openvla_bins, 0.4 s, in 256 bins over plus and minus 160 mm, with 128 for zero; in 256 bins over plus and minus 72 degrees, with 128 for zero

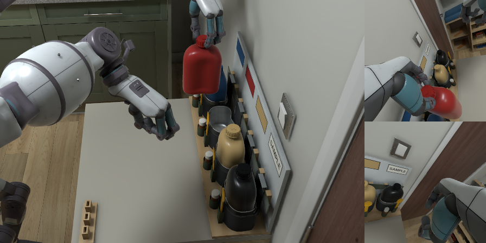R -66 34 1012, 10 77 63, 80 32 -51, 11, tips 24 36 133, 26 80 136, 9 54 93. L 69 -263 1257, -2 72 70, -61 -56 56, 33, tips 30 -32 153, 34 -87 154, 9 -83 154. Base. Camera 1102, 1 -71 -70

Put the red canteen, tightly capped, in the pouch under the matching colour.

128 128 128 128 128 128 24 128 128 128 128 128 128 128 128 128 138 134 123 128 106 107 39 128 128 128 128 128 128 128 128 128 128 128 128
